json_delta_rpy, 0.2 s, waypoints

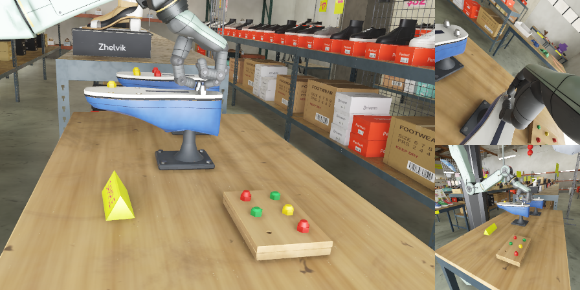R 212 531 161, 0 0 -100, 25 97 0, 7, tips 22 38 128, 24 75 130, 8 52 89, -13 48 79. Base. Camera 932 64 297, -77 56 -29, 57 82 6

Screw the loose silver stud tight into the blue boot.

{"arm": {"position": {"x": -0.1, "y": 0.2, "z": -3.5}, "rotation": {"roll": 0.0, "pitch": 0.0, "yaw": -5.4}, "grip": 0.02, "thumb": {"thumb_x": 0.3, "thumb_y": 0.3, "thumb_z": 1.0}, "index": {"index_x": -0.3, "index_y": -3.3, "index_z": 0.1}, "middle": {"middle_x": 0.7, "middle_y": 0.2, "middle_z": -0.2}, "ring": {"ring_x": 0.0, "ring_y": 0.0, "ring_z": 0.1}}, "base": {"forward": 0.1, "left": 0.0, "turn_left": 0.0}}
